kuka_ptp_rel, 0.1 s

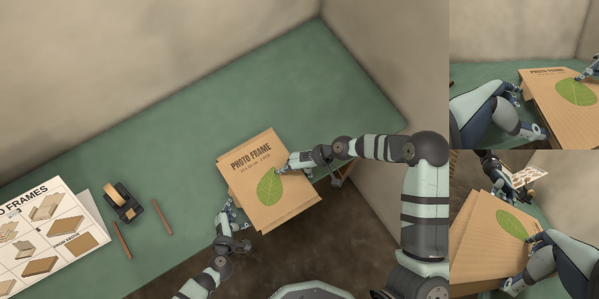R joints 127 38 -6 102 -32 -14 -68, 488 -255 820, 0 24 -97, 72 68 17, 59, tips 13 -9 102, 13 90 103, 6 36 62, -8 34 55. L joints 87 27 51 105 -15 31 -28, 502 -55 806, 3 -78 -62, -100 3 -8, 57, tips 13 6 103, 14 -90 103, 5 -37 62, -8 -33 56. Torso joints 670. Base. Camera 263 91 2099, 31 -17 -93, -62 -78 -6

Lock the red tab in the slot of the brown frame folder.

R: PTP_REL {A1 -0.31, A2 0.00, A3 0.12, A4 -0.11, A5 -0.05, A6 0.12, A7 -0.07}
R: GRIP(55.2)
L: PTP_REL {A1 0.01, A2 0.01, A3 -0.01, A4 -0.51, A5 0.24, A6 -1.29, A7 0.48}
L: SET_thumb({thumb_x 3.3, thumb_y 0.3, thumb_z 0.0})
